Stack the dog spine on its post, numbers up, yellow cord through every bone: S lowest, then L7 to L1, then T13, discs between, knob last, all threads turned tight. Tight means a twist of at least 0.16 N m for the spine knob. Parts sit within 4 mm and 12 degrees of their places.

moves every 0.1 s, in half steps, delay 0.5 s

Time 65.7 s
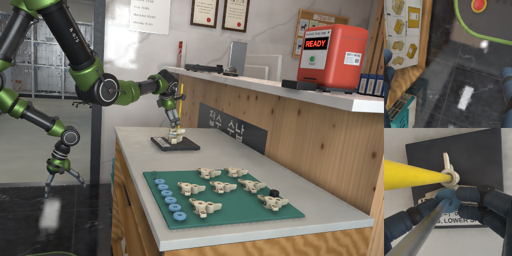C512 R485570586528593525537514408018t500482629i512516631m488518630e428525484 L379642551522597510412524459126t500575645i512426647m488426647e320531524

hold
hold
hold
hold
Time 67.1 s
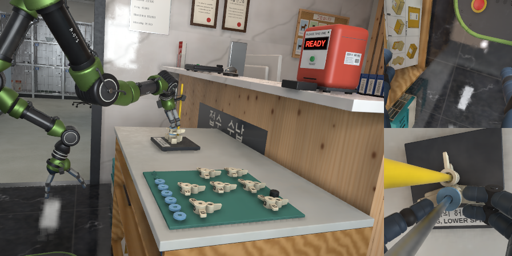C512 R485570586528593525537514408031t500476629i512524631m488523630e428525484 L379642551522597510412524459126t500575645i512426647m488426647e320531524

hold
hold
hold
hold
hold
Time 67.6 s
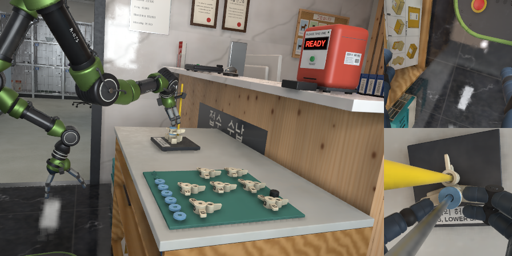C512 R485567586528593525537514408031t500476629i512524630m488523630e428525484 L379642551522597510412524459126t500575645i512426647m488426647e320531524

Rt500498502i500502502m500502502
Rt500486511i500512511m500513511
Rt500468517i500531517m500531517
Rt500457514i500539514m500539514
Rt500463507i500534507m500534507
Rt500479500m500520501
Rt500491499i500512499m500513499
Rt500497499
Ri500504499
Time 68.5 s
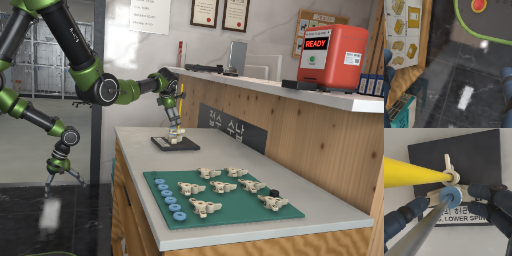C512 R485567586528593525537514408056t500463640i512536641m488535641e428525484 L379642551522597510412524459126t500575645i512426647m488426647e320531524

R487494494
R467488483
R450480461500500498500t500508500i500492500m500491500
R443476432501500494500t500512500i500488500m500488500
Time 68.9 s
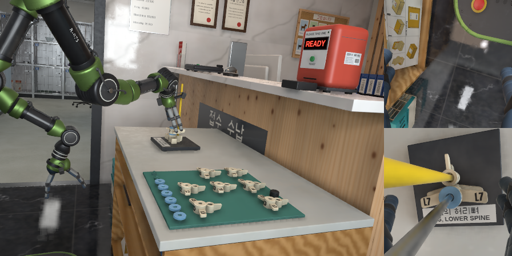C512 R485567586528593525537514408124t500427646i512569648m488569648e428525484 L379642551522597510412524459126t500575645i512426647m488426647e320531524

R467480404501500492500i500489500
R509490387500500488500t500503500i500499500m500501500
R550500379498500486500t500512501i500491501m500492501
R576508377498500484500t500501500i500499500m500499500
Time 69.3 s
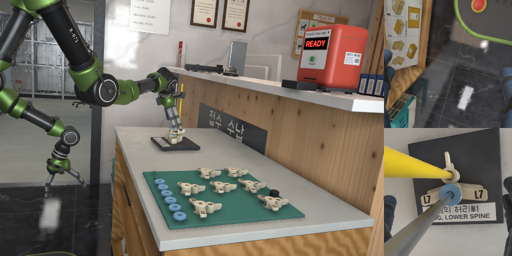C512 R484567586528593525537514408126t500425646i512574647m488574647e427526483 L379642551522597510412524459126t500575645i512426647m488426647e320531524

R584510376498500484500t500513501i500489501m500489501
R586510376498500484500t500497499i500501499m500502499
R584510376497500482500t500505500i500497500m500498500
R584510376497500482500t500494499i500504499m500502499
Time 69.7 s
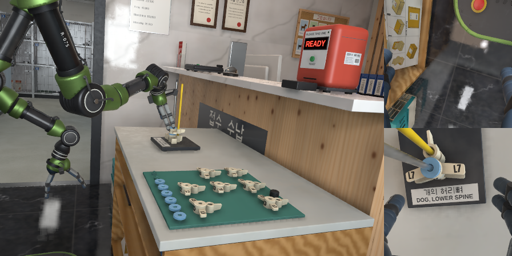C512 R478564573532591526537513408109t500436646i512562647m488563647e420534472 L379642551522597510412524459126t500575645i512426647m488426647e320531524

R585510378497500482500t500496499m500501499
R586510376498502484500
R587510378498502484500
R587510378497502482500
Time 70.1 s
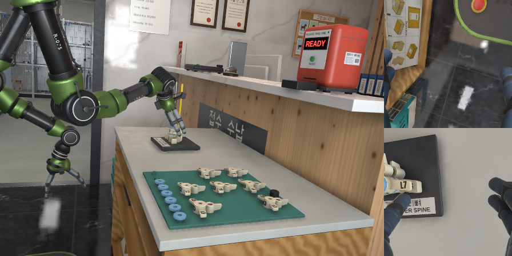C512 R491565554540588525538509408095t500445647i512556648m488558648e419537461 L379642551522597510412524459126t500575645i512426647m488426647e320531524

R585510378497500482500
R585510378497500482500
R584510376497500482500
R584510376497500482500
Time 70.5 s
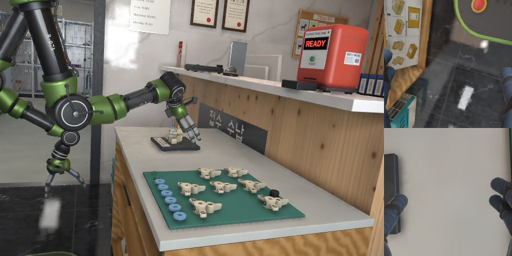C512 R505567534548584524539504408102t500440646i512559647m488559647e418539453 L379642551522597510412524459126t500575645i512426647m488426647e320531524

R587510378500500484500
R587512378500502484500
R585516378498502486500
R583522380498502488500
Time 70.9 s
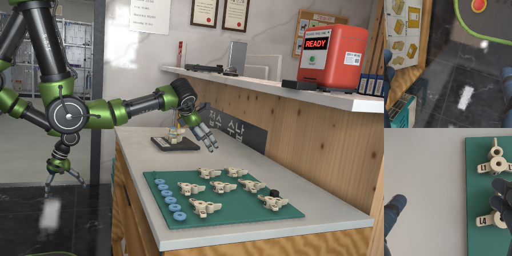C512 R519568515555580524539500408104t500439646i512560647m488560647e419540449 L379642551522597510412524459126t500575645i512426647m488426647e320531524

R575524392498500490500
R561526412
R543520437
R526514460
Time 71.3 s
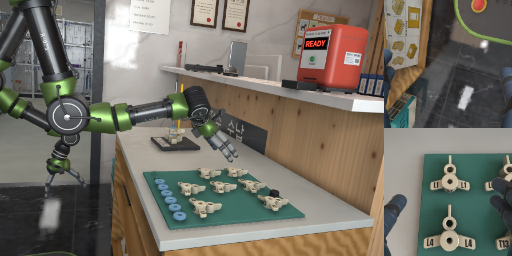C512 R532570498562575523539496408104t500439646i512560647m488560647e423539445 L379642551522597510412524459126t500575645i512426647m488426647e320531524

R513508478
hold
R501500496
hold
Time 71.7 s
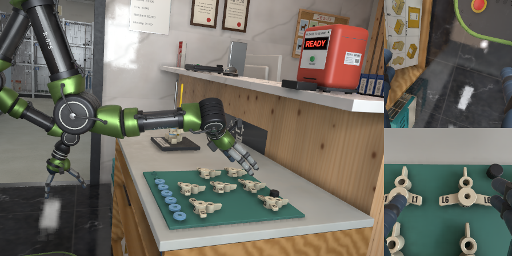C512 R546574478566571523539493408104t500439646i512560647m488560647e430537442 L379642551522597510412524459126t500575645i512426647m488426647e320531524

hold
hold
R498518500
R500536502
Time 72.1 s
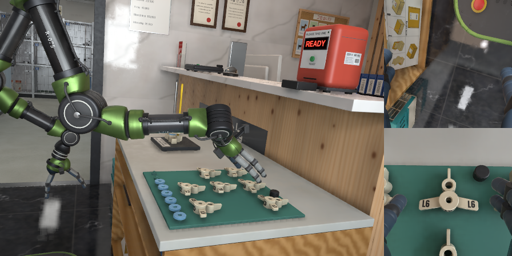C512 R550576473567571523539493408104t500439646i512560647m488560647e433536440 L379642551522597511412524459126t500575645i512426647m488426647e320531524

R500550502
R500548502
R498540500
R496528501t500504500i500496500m500496500
R496516501i500497500m500497500
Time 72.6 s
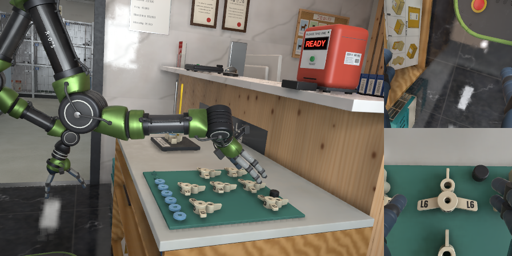C512 R550578472567571523539493408104t500439646i512560647m488560647e433536440 L379642551522597511412524459126t500575645i512426647m488426647e320531524

Rt500513501i500491501m500491501
R496502503t500505500i500495500m500495500
R497500505t500504500i500492500m500492500
R495500507t500506500i500497500m500494500
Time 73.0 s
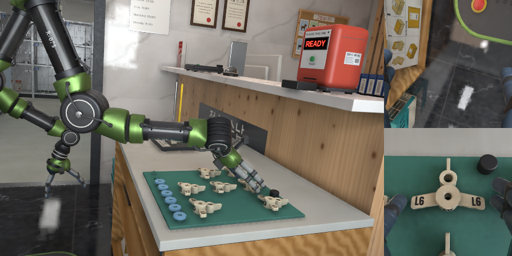C512 R550585473567571523539493408104t500439646i512560647m488560647e434535440 L379642551522597510412524459126t500575645i512426647m488426647e320531524

R495500509t500519500i500489501m500485501
R495500509t500531497i500481499m500477500
R495498507t500531497i500481499m500473500
R495498505t500531495i500482497m500464498
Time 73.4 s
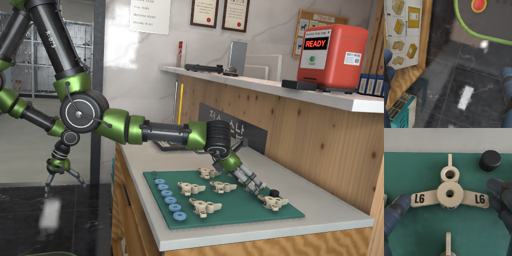C512 R550587473567571523539493408091t500446646i512553647m488556647e434535440 L379642551522597511412524459126t500575645i512426647m488426647e320531524

R496498503t500530494i500486497m500456496
Rm500454496
Rt500529494
hold
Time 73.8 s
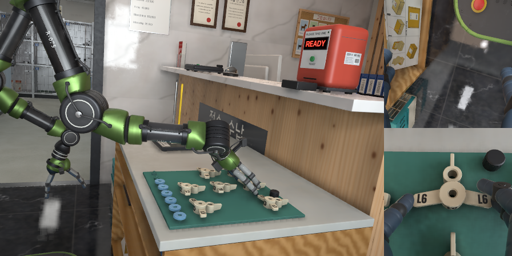C512 R550587474567571523539493408080t500452646i512539647m488560646e434535441 L379642551522597510412524459126t500575645i512426647m488426647e320531524

hold
hold
hold
hold
